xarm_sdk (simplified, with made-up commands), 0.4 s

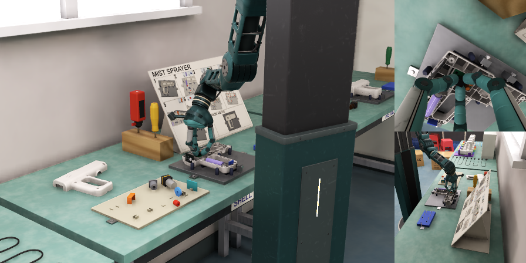R 426 -28 54, 0 0 -100, 33 -94 0, 11, tips 0 -12 151, 12 7 152, -13 8 152. Base. Camera -1048 878 674, 81 -50 -30, -52 -85 0
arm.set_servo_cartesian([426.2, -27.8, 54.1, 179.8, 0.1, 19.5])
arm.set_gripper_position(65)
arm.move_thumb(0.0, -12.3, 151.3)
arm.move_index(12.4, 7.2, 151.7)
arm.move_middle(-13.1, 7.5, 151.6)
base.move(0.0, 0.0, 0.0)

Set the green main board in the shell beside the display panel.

arm.set_servo_cartesian([426.3, -27.8, 54.0, 179.8, 0.1, 19.5])
arm.set_gripper_position(78)
arm.move_thumb(0.0, -13.8, 151.6)
arm.move_index(13.7, 8.4, 151.9)
arm.move_middle(-14.1, 7.6, 151.7)
base.move(-0.1, 0.0, 0.0)
